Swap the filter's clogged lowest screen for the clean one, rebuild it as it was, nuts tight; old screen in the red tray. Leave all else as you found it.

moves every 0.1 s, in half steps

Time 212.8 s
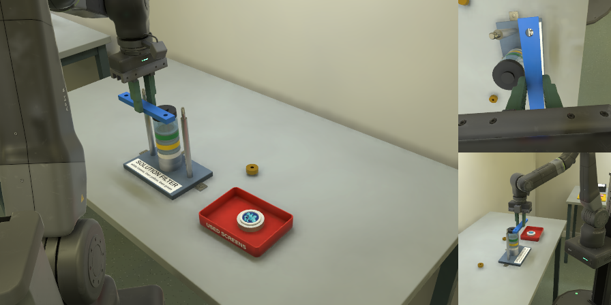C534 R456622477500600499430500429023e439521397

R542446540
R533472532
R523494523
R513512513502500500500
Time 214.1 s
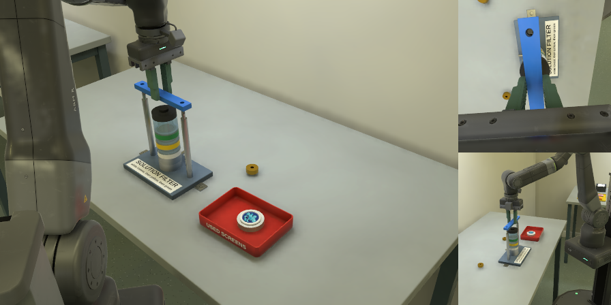C534 R462622485500600500430500429023e441523403

R500508496
R500508498
R500508498
R498508498
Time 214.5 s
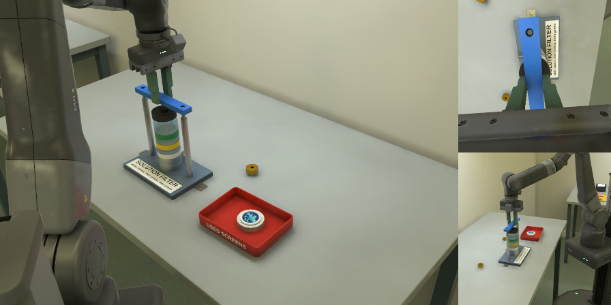C534 R462624484500600500430500429023e441524404

R500508498
R500508498
R500508498
R498508496
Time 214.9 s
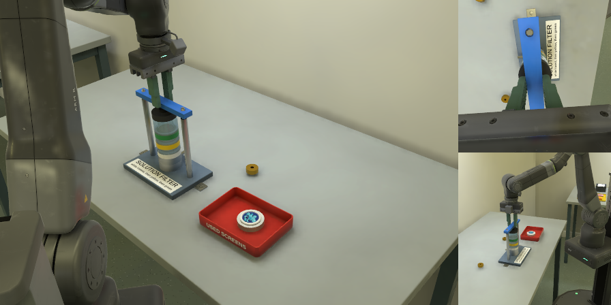C534 R462626484500600500430500429023e441524405

R498508496
R500506498
R500504500
hold
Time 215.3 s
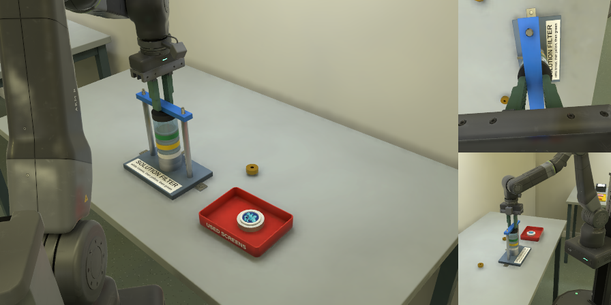C534 R462628484500600500430500429023e441525406

hold
R500498498500500500519
hold
hold
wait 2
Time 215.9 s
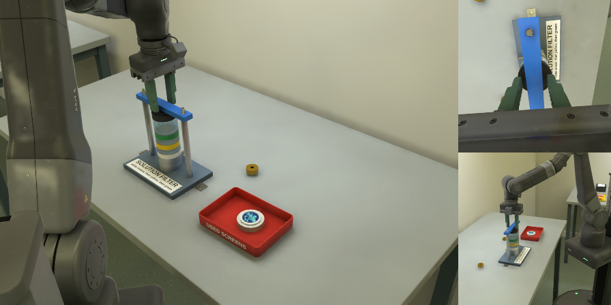C534 R462628485500600500430500429042e442525406

hold
R498500496
hold
hold
hold
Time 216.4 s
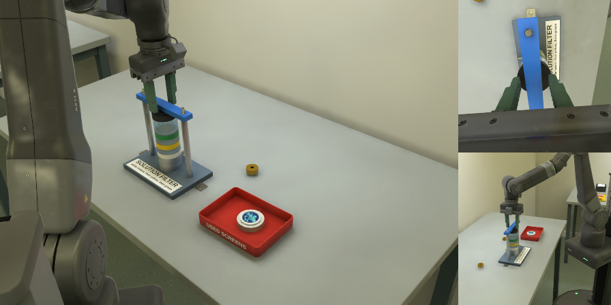C534 R462628484500600500430500429042e441525406

R500478498
R500458500
R502446504500498500500
R508450510500492500503
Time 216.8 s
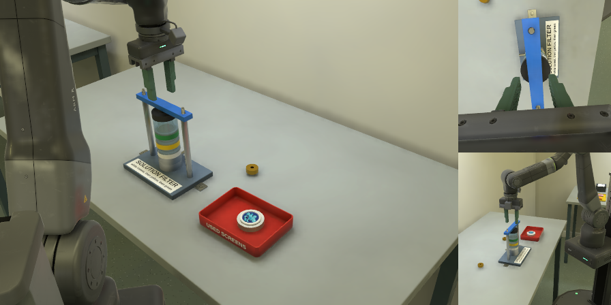C534 R463620485500600500431500428042e441524404

R517478527500484500500
R522512543500476500500
R521542565500464500500
R516560579500456500500
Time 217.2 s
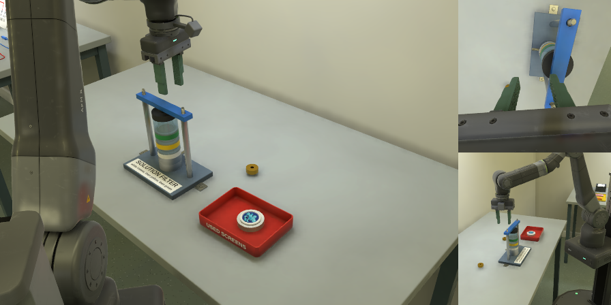C534 R467624496500600499448499415045e443527412

R504570586500452500500
R490572588502450500500
R476572587502450500500
R466570585502452500500
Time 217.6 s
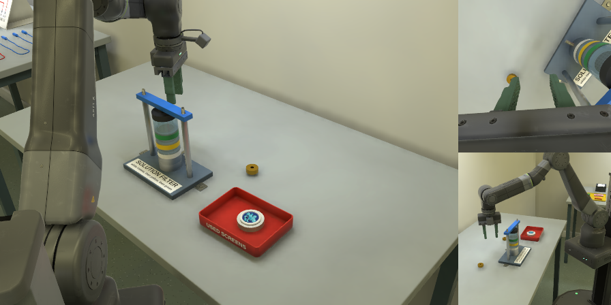C534 R464640516500600499482499402045e444540432

R460570582502454500500
R460568578502456500500
R467564561502464500500
R478558541502476500500
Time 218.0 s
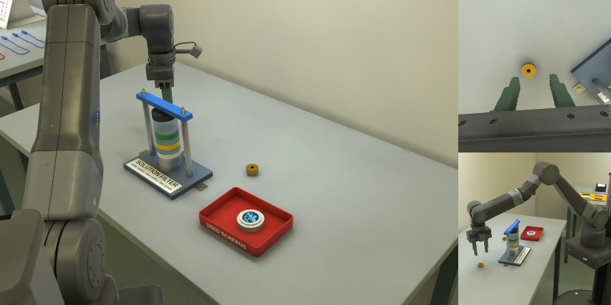C534 R457654531500600499511499401045e440555448

R487546521502488500500
R494532508502494500500
R498514500
hold
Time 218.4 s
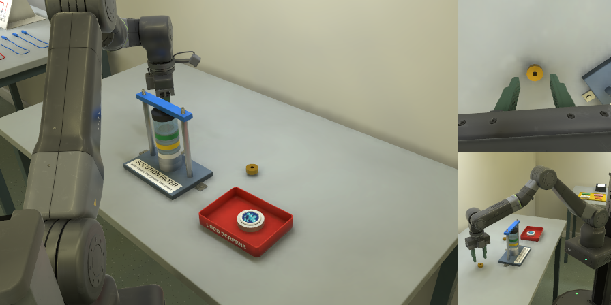C534 R456660533500600500516500401045e439560451

hold
R500508498500484500500
R500520498500470500500
R500534498500466500500
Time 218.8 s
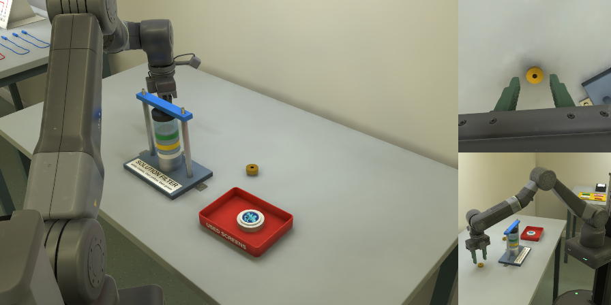C534 R456663533500600500529500404045e440561452

R500540498500470500500
R498534498
R498524498502494500500
hold
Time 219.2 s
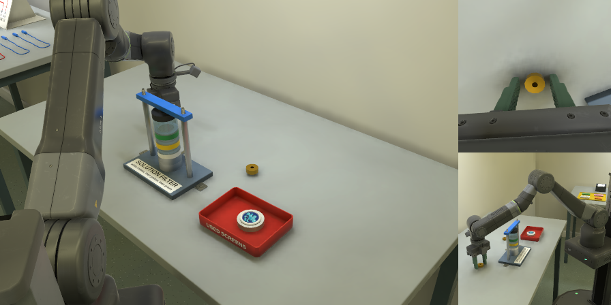C534 R456670533500600500540500408045e439564454

R500502498
hold
R500498498500502500460
R500498498500502500460
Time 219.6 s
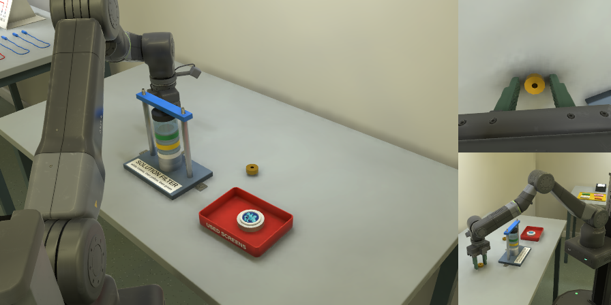C534 R456670533500600500539500408045e440564455

R500498498500500500460
hold
R498498498500500500463
hold
hold
R500498498
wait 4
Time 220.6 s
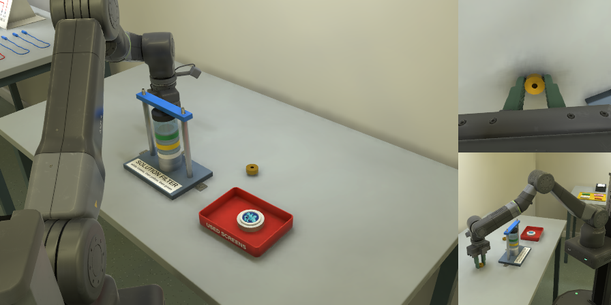C534 R456671533500600500540500408028e440564455

R500478498500494500500
R500456498500488500500
R498428494500480500500
R497408488500474500500
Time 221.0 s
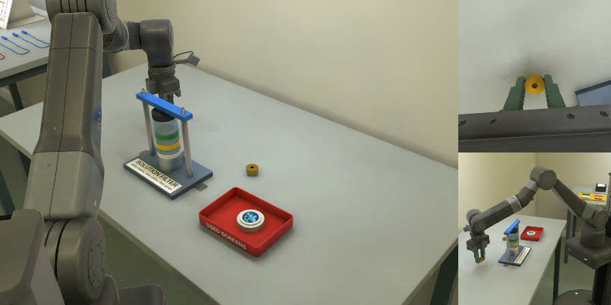C534 R456660532500600500550500413028e440561452

R495392478500470498500
R494392462500468500500
R490398446500466500500
R489406431500466500500
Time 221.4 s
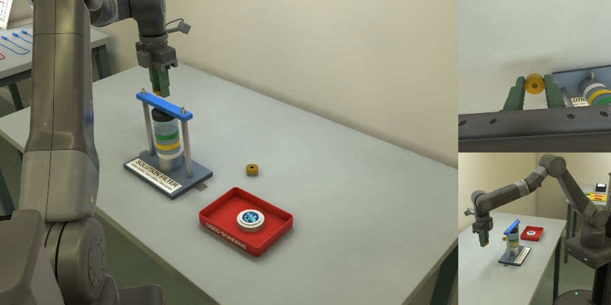C534 R455637523500600500569500428028e439547440

R486414419500466500500
R484420415498466500500
R484430415498468500500
R486442421498472500500
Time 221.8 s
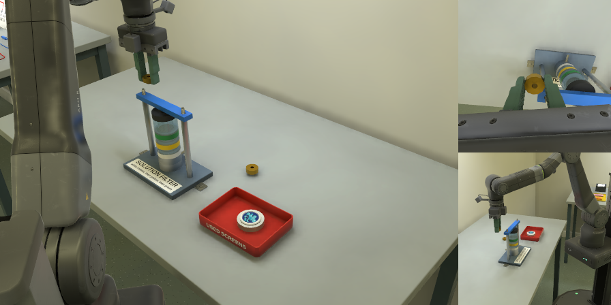C534 R452622506500600500585500447028e438533422

R489460435500478500500
R492478452500484500500
R495500470500490500500
R497514484
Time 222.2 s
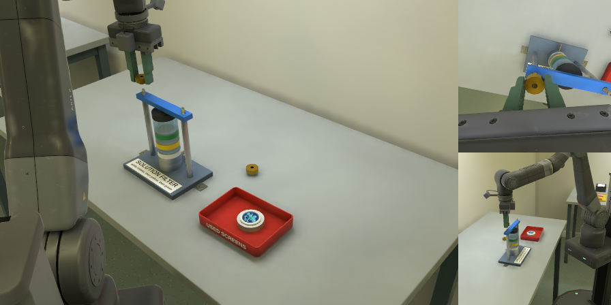C534 R450619497500600500590500456028e437527411

R498512494
R500502498500500500500
R500498498
hold
R500500498
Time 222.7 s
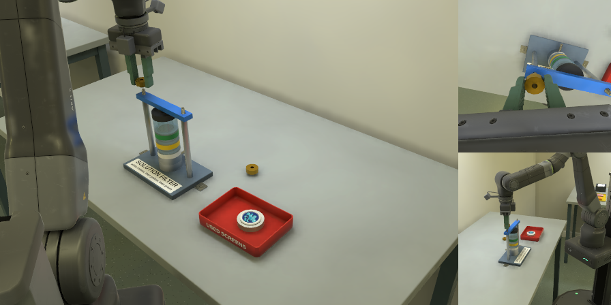C534 R450620497500600500590500456028e437527411

R500506498
R500514498
R500518498
R500518498500506500500
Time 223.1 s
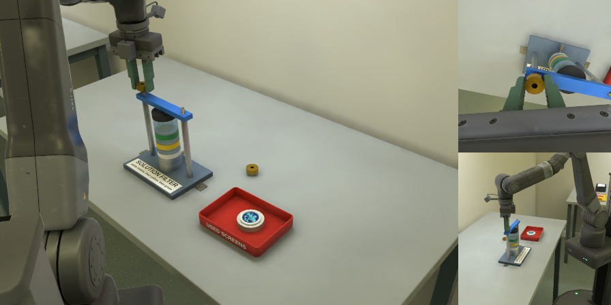C534 R450623497500600500590500456028e437527412

R500510498500542500500
R498502498500582500500
R500500498500606500500
R498500498500616500500
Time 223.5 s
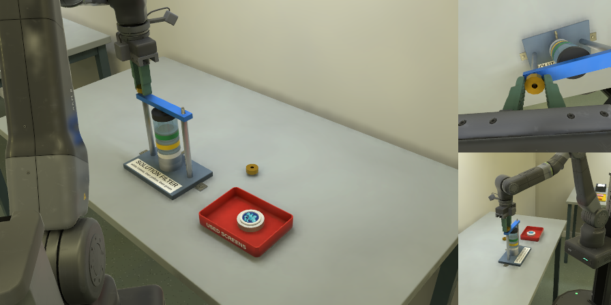C534 R450624497500600500547500412028e437528413

R498500498500620500500
R498500498500620500500
R498500498500620500500
R498500498500620500500
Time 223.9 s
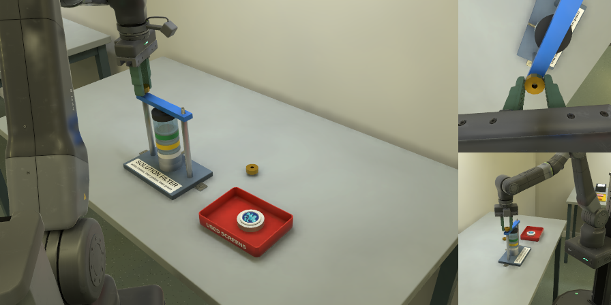C534 R450624497500600500461500408028e437528413

R498500498500622500500
R498500498500622500500
R498500498500620500500
R498500498500620500500
